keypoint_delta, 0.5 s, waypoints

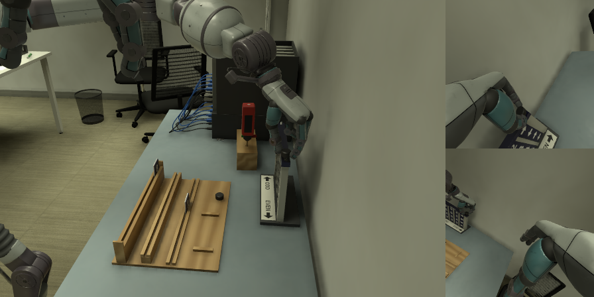R -171 94 397, 0 100 0, 100 0 -8, 119, tips 21 -14 152, 30 130 154, 6 130 155. L 159 417 774, 1 100 0, -82 1 58, 9, tips 22 -37 153, 23 -78 155, 9 -55 79. Base. Camera 1433, 0 47 88, 100 0 0

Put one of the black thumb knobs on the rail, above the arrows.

R500500500t500500500i500500500m500500500 L500507500508501495493501505t501492498i501508498m500500500 B500500500
